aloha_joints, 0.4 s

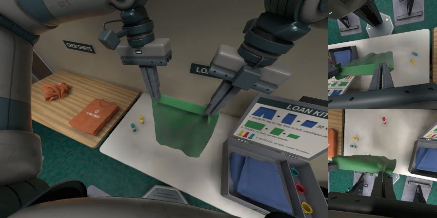R joints 111 37 -71 135 -60 91 -62, 367 -108 566, 4 15 -99, -25 -96 -15, 5. L joints 112 33 -78 124 -60 89 81, 412 72 565, -4 -15 -99, 25 96 -15, 5. Torso joints 898. Base. Head 7 49. Camera 134 9 820, 65 8 -75, 12 -99 0
[1.951, 0.568, -1.368, 2.168, -1.055, 1.561, 1.416, 0.04, 1.931, 0.646, -1.233, 2.358, -1.044, 1.596, -1.083, 0.04, 0.898, 0.000, 0.000, 0.000, 0.121, 0.851]

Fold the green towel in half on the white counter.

[1.953, 0.566, -1.374, 2.168, -1.059, 1.561, 1.418, 0.00, 1.932, 0.645, -1.241, 2.362, -1.046, 1.596, -1.081, 0.00, 0.893, 0.000, 0.000, 0.000, 0.121, 0.850]
